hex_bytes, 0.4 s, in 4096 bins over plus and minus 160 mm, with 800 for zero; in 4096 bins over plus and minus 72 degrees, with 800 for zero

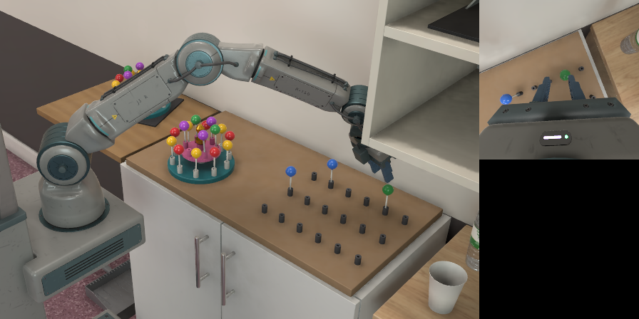R 347 835 1281, 38 90 21, 49 0 -87, 36. Base. Camera 976, 1 53 85, 100 -1 0

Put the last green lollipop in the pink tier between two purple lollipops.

78C8779D07F3806829AB6800800800
